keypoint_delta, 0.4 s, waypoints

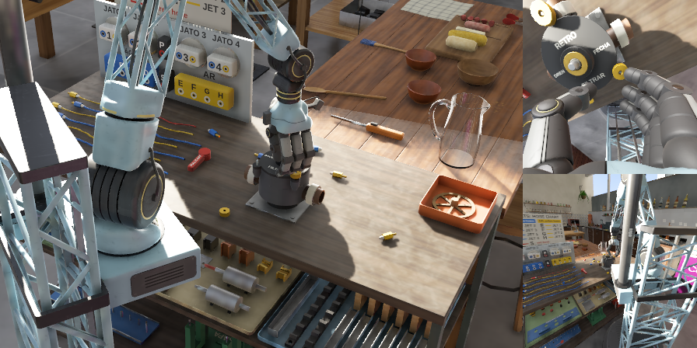R 96 1015 1572, 0 100 0, 48 0 -88, 40, tips 0 -33 176, 30 30 178, 0 30 178, -30 30 178. Base. Camera 2010, 2 56 83, 100 -4 0

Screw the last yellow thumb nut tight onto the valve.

R444482498475500459525499540t500501500i500500500m500500500r500500500 B500500500
